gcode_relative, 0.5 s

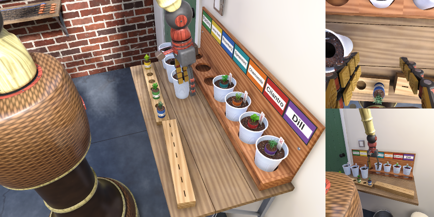R 569 -164 152, 12 -1 -99, -18 -98 -1, 73. Base. Camera 169 -741 722, 32 64 -70, 86 -50 -6

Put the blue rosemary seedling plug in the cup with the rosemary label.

G91 G1 X-91.2 Y22.8 Z-22.7 A0.3 B5.5 C-6.4 S43.5
